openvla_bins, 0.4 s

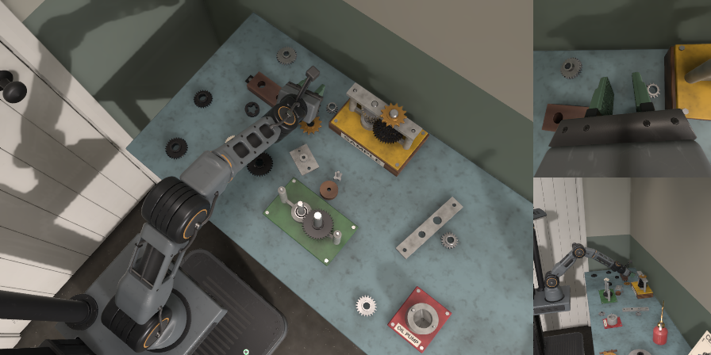R 115 -221 1293, 48 -53 70, 86 45 -25, 32. Base. Camera 1251, -10 -29 -95

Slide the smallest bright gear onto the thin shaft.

127 135 128 117 143 180 86 128 128 128
